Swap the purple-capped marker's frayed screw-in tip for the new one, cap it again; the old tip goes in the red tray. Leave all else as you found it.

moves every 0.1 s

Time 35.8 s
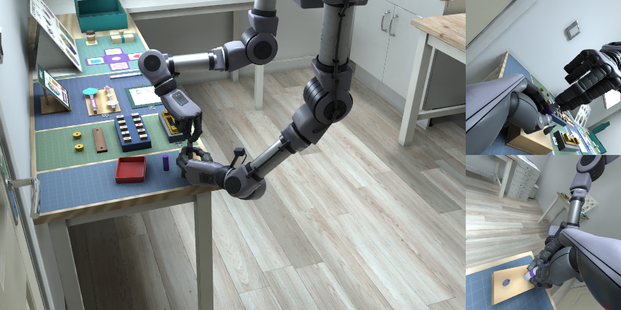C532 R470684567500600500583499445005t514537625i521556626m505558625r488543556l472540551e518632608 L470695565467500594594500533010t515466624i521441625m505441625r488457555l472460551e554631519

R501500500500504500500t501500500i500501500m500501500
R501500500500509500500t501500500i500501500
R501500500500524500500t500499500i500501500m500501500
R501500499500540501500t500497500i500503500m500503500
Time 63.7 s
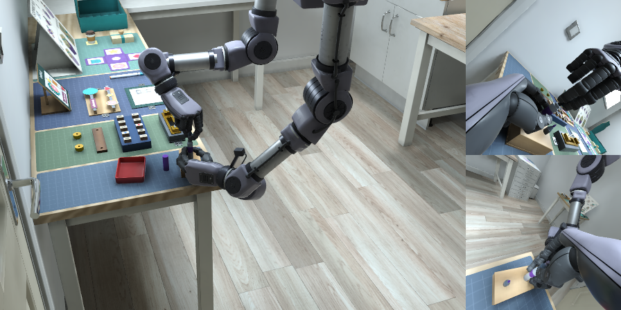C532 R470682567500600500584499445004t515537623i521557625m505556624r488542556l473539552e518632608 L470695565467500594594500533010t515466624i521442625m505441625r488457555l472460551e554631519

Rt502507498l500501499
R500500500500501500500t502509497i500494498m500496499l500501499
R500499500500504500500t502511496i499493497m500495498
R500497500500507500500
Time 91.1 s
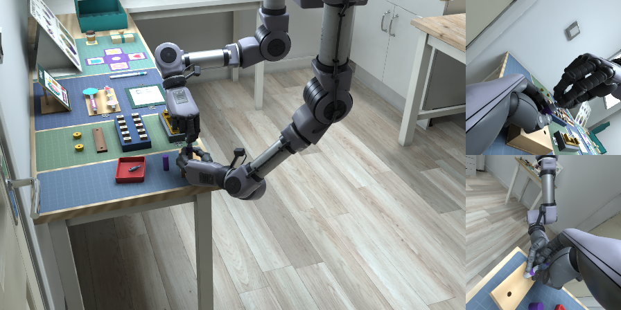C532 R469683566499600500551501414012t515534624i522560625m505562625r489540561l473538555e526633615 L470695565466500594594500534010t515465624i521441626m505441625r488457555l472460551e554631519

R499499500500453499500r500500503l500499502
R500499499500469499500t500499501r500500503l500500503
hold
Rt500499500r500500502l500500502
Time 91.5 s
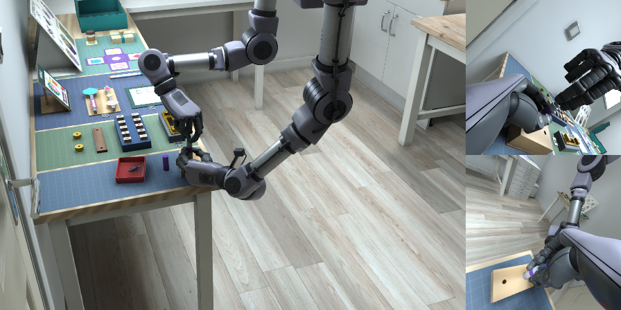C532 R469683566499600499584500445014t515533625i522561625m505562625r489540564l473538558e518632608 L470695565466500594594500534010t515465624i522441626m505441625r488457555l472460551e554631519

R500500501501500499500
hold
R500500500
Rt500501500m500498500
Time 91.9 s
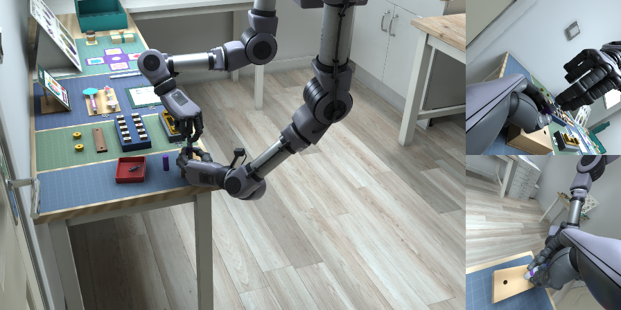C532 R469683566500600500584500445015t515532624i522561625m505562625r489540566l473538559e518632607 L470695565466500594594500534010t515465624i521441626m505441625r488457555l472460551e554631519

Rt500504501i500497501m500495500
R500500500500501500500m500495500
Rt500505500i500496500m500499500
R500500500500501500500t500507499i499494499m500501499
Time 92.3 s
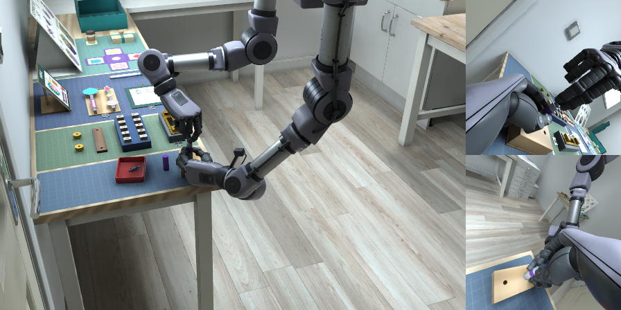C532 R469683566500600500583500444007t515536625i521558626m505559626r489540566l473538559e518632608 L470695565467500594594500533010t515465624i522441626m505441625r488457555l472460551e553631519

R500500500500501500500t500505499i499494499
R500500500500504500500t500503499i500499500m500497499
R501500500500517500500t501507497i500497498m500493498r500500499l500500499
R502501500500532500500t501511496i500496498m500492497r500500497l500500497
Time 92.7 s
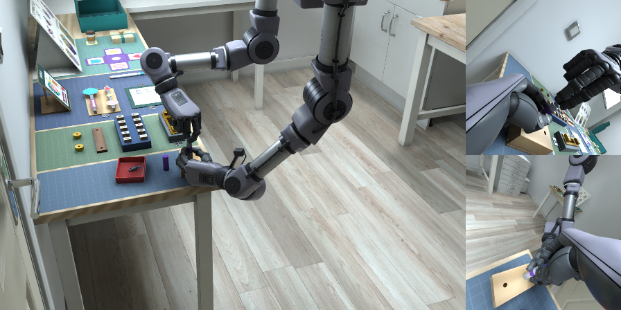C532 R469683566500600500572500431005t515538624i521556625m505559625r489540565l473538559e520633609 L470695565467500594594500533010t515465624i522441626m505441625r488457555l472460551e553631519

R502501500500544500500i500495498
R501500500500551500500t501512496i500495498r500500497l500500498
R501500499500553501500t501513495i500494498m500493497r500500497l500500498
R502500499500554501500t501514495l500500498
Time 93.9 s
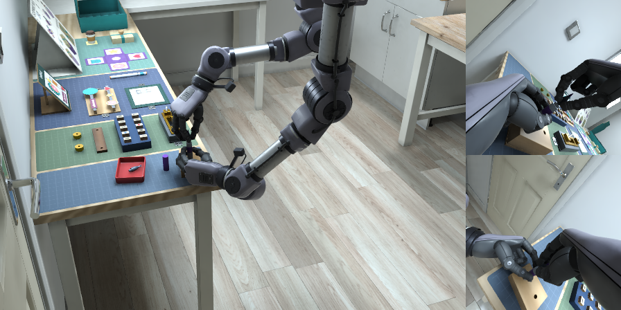C532 R470683566501600500422500437003t515539624i521556625m505558625r488542556l472539552e561625613 L470695565467500594594500533010t515465624i522441626m505441625r488457555l472460551e553631519

Rt501510497i500495499m500494498
R500500500500499500500t500503499i500498499m500498499
R500500500500496500500t500499500i500501500m500501500
R500500501500491500500
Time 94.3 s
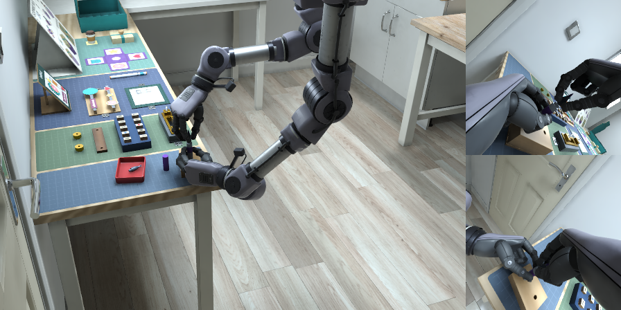C532 R470683565500600500425500434006t516537624i521557625m505559625r488542556l472540552e560626613 L470695565467500594594500533010t515466624i521441626m505441625r488457555l472460551e553631519

R500500501500476500500i500501500m500501500
R499501501500460500500t500499500i500501500m500501500
R498500501500453500500t500497500i500503500m500503500
R499500501500450500500i500503500m500503500
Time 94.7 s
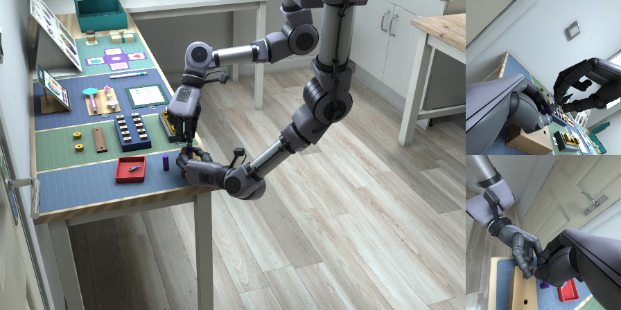C532 R470683566500600501463501407009t516536624i521559625m505561625r488542556l472540552e549629620 L470695565466500594594500534010t515466624i521441626m505441625r488457555l472460551e554631519

R499500501499449500500m500501500
R499499501499449499500t500498500m500499500r500499503l500499502
R499499501500450499500i500501500r500499505l500499504
R499499500500450499500r500498506l500499505 L501501500
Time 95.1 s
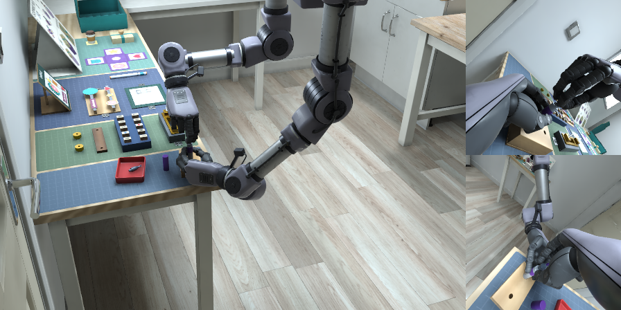C532 R469684566499600500543501410014t516533624i522561625m505561625r488541560l473538554e531633617 L470695565466500594594500534010t515466624i521441626m505441625r488457555l472460551e554631519

R499500500500450499500t499499500r500499506l500499505
R499499500500453499500l500499504
R499499499500471499500r500500503
R500499499500489499500
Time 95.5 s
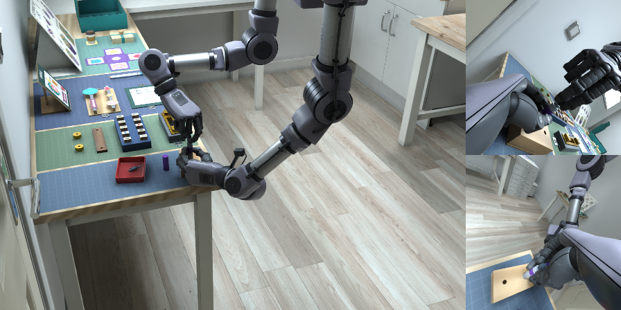C532 R469683566499600499582500443014t515532624i522561625m505561625r489540565l473537559e519632608 L470695565466500594594500534010t515466624i521441626m505441625r488457555l472460551e554631519

hold
hold
Rt500502500i500499500m500498500
R501500500501501499500t500505500i500495500m500495500
Rm500495500
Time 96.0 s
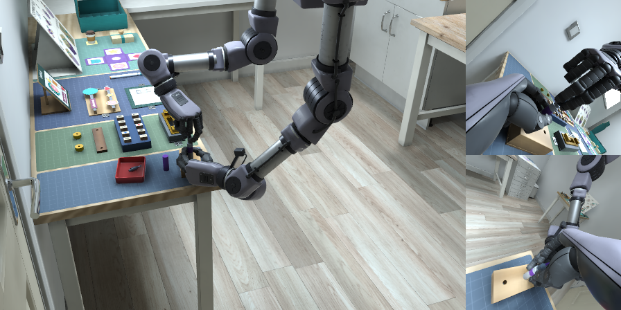C532 R469683566500600500583500445011t515534624i522560625m505559626r489540566l473537559e518632607 L470695565466500594594500534010t515466624i521441626m505441625r488457555l472460551e554631519

Rt500505500i500495500m500494500
R500500501500501500500t500501500i500498500m500499500
R500501501500504500500t501506498i500497499m500497498r500500499
R500501501500517500500t501511496i500495498m500495497r500500497l500500498
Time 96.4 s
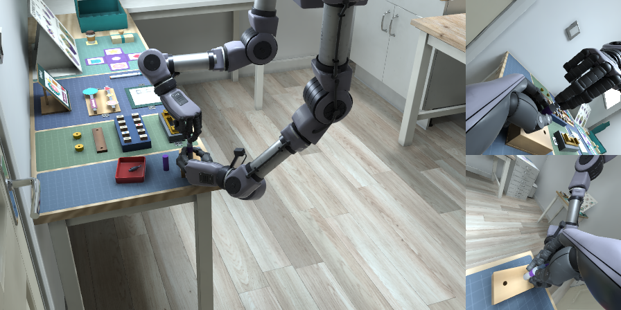C532 R469683566500600500582500442006t515536625i521557626m505558626r489540566l473537559e518632608 L470695565466500594594500534010t515466624i521441626m505441625r488457555l472460551e554631519

R501501500500533500500t502515495i499493497m500492496 L501501500
R502501500500545500500t501512496i500494498m500493497r500500497l500500497
R502501500500550500500t502513495r500500497
R502500499500552500500m500493497l500500498
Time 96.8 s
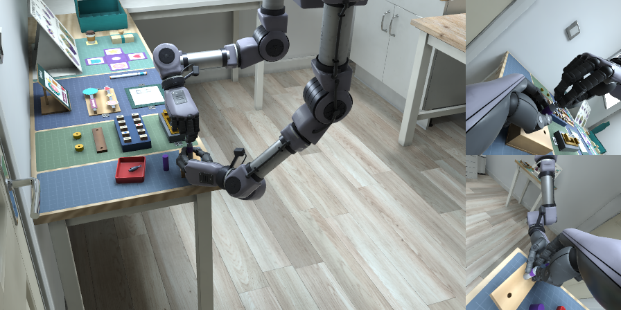C532 R470683566501600500535500406004t515538624i521557625m505557625r489540562l473537556e529633617 L470695565467500594594500533010t515466624i521441626m505441625r488457555l472460551e554631519

R502500499500553501500i499493498r500500497l500500498
R501501499500554501500t501512496l500500498
R501501499500554501500r500501497l500501498
R500500499500555501500
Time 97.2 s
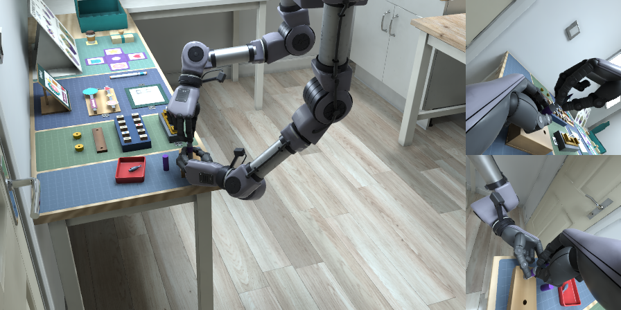C532 R470683566501600500460501408004t515538624i521556625m505557625r488540558l473538554e549629620 L470695565467500594594500533010t515466624i521441626m505441625r488457555l472460551e554631519

R501500499500551501500r500501498l500501498
R500500499500532502500
hold
Rt501511497i500495498m500495498r500501499l500501499
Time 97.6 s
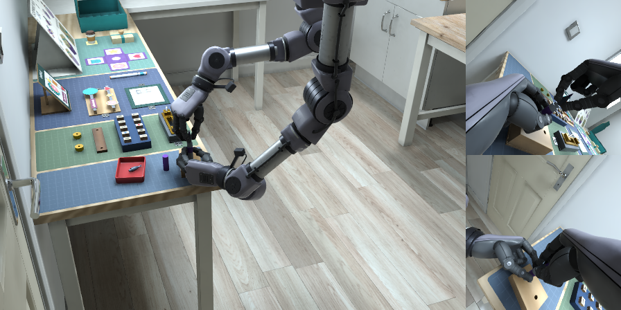C532 R470683565500600499422500438004t515537624i521556625m505557625r488541557l473539552e561625613 L470695565467500594594500533010t515466624i521441626m505441625r488457555l472460551e553631519

Rt501509497i500497498m500496498
Rt501507498i500497499m500497499
Rt500502499i500499500m500499499
R500500500500499500500t500499500i500500501m500500499r500499501l500499501
R500501500500496500500m500501500
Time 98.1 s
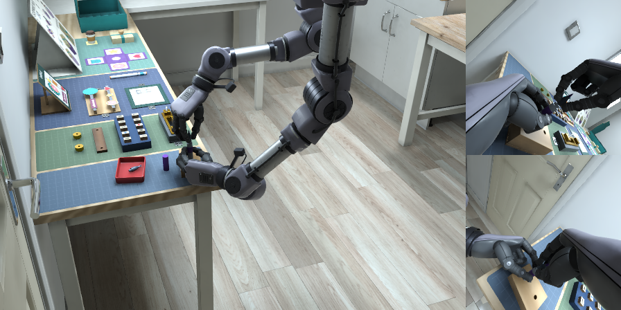C532 R470683566500600500422499437006t515536624i521557626m505557625r488542556l472540551e561625613 L470695565467500594594500533010t515466624i521441626m505441625r488457555l472460551e554631519

R500501500500491500500i500501500
R500500501500476499500t500499500i500501499m500501500
R500500501500460499500t500497500i500503499m500503500
R499500502500452500500t500496500i500504500m500504500
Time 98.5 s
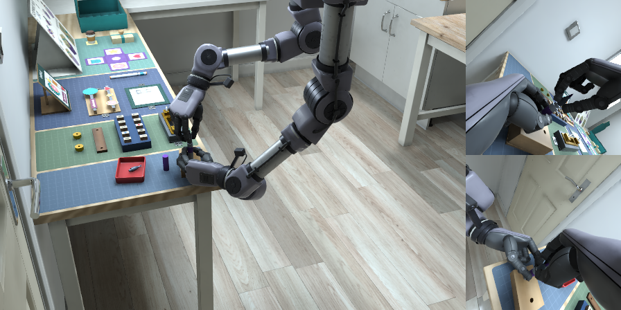C532 R470683566500600500447500415010t515534624i521559625m505559625r488541557l473539552e553628619 L470695565466500594594500534010t515466624i521441626m505441625r488457555l472460551e554631519

R500500501500450500500t500498500i500503500m500503500
R499500501500450500500i500502500r500499504l500499503
R499499501499450499500r500499505l500499505
R499499501500450499500r500499506l500499505
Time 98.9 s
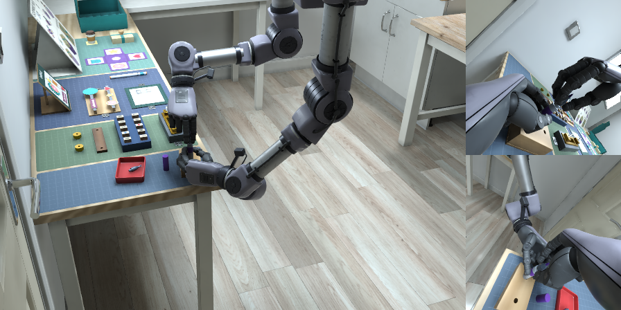C532 R470684566499600500518500402015t515532624i522562625m505562625r489540560l473538555e535632619 L470695565466500594594500534010t515466624i521441626m505441625r488457555l472460551e554631519

R499499501500450499500r500500505l500500504
R499500500500450499500r500500504
R499499500500454499500
R500499499500471499500l500500501
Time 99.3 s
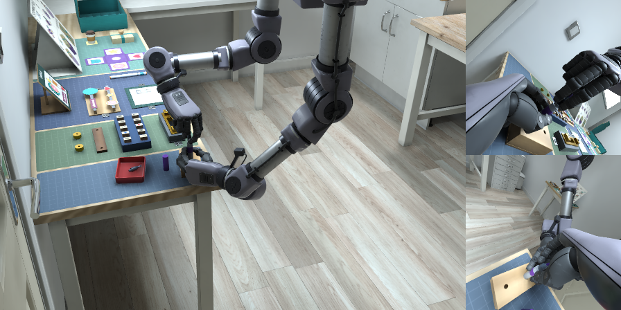C532 R469684567499600499577501437015t515532624i522562625m505562625r489540565l473538559e520633610 L470695565466500594594500534010t515466624i521441626m505441625r488457555l472460551e554631519

R500499499501488499500
hold
hold
Rt500502500i500498500m500498500
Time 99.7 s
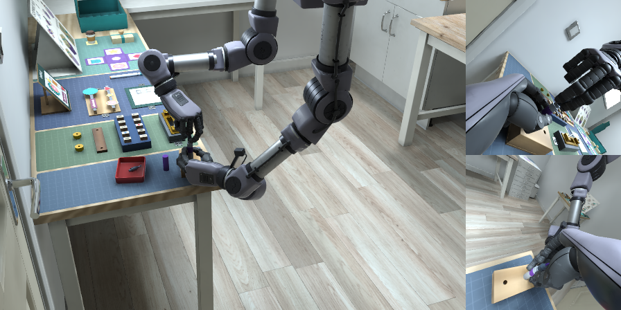C532 R469683566500600500584500445015t515532624i522562625m505562625r489540566l473538560e518632607 L470695565466500594594500534010t515466624i521441626m505441625r488457555l472460551e554631519

R500501500500501500500t500505500i500495500m500495500
Rt500505500m500495500
R500500501500501499500t500505500i500495500m500495500
Ri500500499m500500499
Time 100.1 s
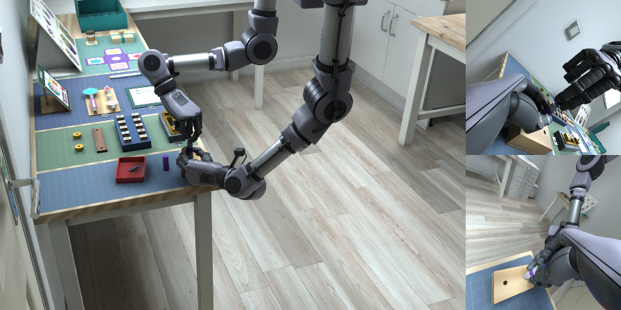C532 R469683566500600500583500444007t515536625i521558626m505558626r489540566l473538560e518632607 L470695565466500594594500534010t515466624i521441626m505441625r488457555l472460551e554631519

R500500500500504500500t501505498i500497499m500497498
R501501500500517500500t501510496i500495498m500495497r500500497l500500498
R502500500500532500500t502514495i499492498m500492497
R502500501500544500500t501513495r500500497l500500497
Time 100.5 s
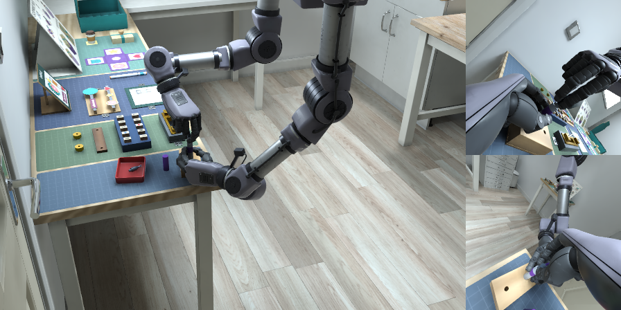C532 R469684566500600500568500426005t515538624i521557625m505557625r489540563l473538558e522633612 L470695565467500594594500533010t515466624i521441626m505441625r488457555l472460551e554631519

R501500500500552500500r500500497
R501500499500553501500l500500498
R501500498500554501500r500500497l500500498
R502500499500554501500r500501497l500500498
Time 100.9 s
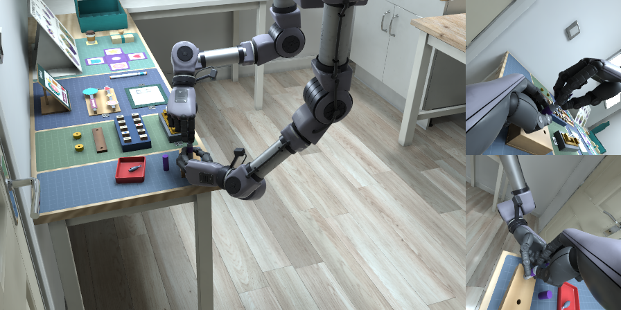C532 R470684566501600501488501401004t515538624i521557625m505557625r489540560l473538555e539632620 L470695565467500594594500533010t515466624i521441626m505441625r488457555l472460551e554631519

R501500499500553501500
R501500499500554501500r500501498l500501498
R500500498500550501500
R500500499500533502500r500501498l500501498
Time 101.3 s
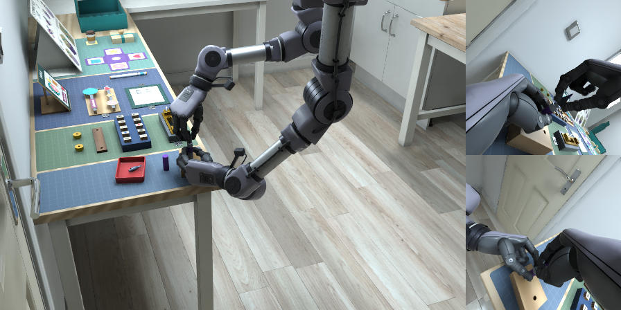C532 R470684565501600499425501434004t515538624i521557625m505557625r488542557l473539553e558626615 L470695565467500594594500533010t515466624i521441626m505441625r488457555l472460551e554631519

hold
R499500501500502501500
R500500500r500501500l500501499
hold
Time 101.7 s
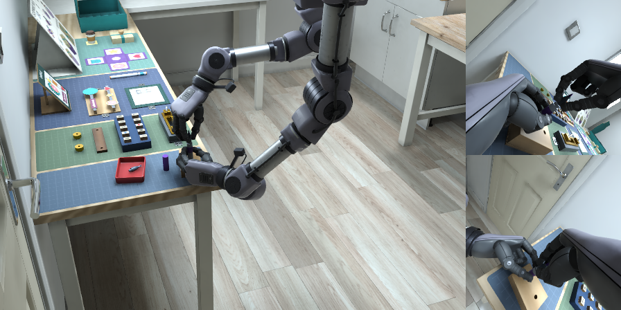C532 R470684566500600499422500438004t515538624i521557625m505557625r488542556l472539552e561625613 L470695565467500594594500533010t515466624i521441626m505441625r488457555l472460551e554631519

Rt501510497i500495498m500495498
Rt500503499i500498499m500498499
R500500500500499500500t500499500i500501500m500501500r500499500l500499501
R500500500500496500500
R500500501500491500500i500501500m500501500
R500501501500476500500t500499500i500501500m500501500
